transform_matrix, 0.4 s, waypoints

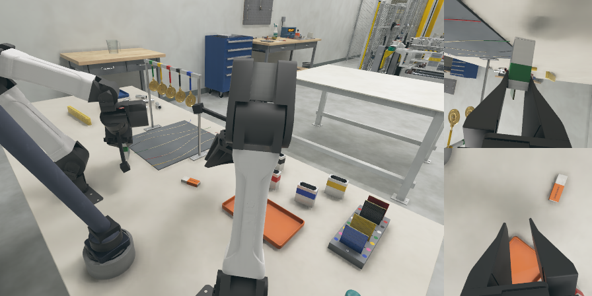R 284 -34 143, -29 33 -90, 75 67 0, 30. L 237 307 83, 47 63 -62, -80 61 1, 24. Camera -150 -412 498, 70 53 -48, 63 -78 4
right matrix: -0.598 0.746 -0.295 0.284 0.669 0.666 0.330 -0.034 0.442 0.000 -0.897 0.143; gripper: 0.030
left matrix: -0.381 -0.796 0.472 0.237 -0.483 0.606 0.632 0.307 -0.788 0.013 -0.615 0.083; gripper: 0.024

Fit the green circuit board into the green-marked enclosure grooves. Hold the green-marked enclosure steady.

right matrix: -0.597 0.746 -0.295 0.284 0.669 0.666 0.330 -0.034 0.442 0.000 -0.897 0.143
left matrix: -0.216 -0.943 0.254 0.229 -0.574 0.333 0.748 0.349 -0.790 0.015 -0.613 0.079; gripper: 0.014
